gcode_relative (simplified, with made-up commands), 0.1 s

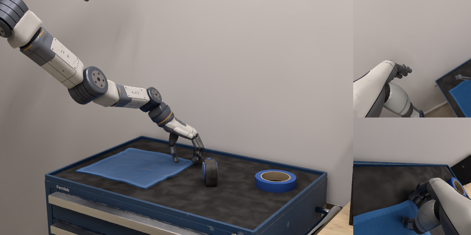R 563 -346 17, 1 -2 -100, 66 -76 2, 38, tips 15 21 125, 21 73 126, 4 73 125, -12 73 122, -28 75 110. L 487 -95 504, 0 0 -100, -100 0 0, 96, tips 15 12 123, 21 -106 124, 4 -106 125, -13 -107 122, -28 -104 102. Camera -861 -1299 611, 79 55 -26, 57 -82 -1

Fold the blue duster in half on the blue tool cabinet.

T1 G91 G1 X-0.3 Y0.8 Z-0.6 A0.0 B0.0 C0.0 S26.5
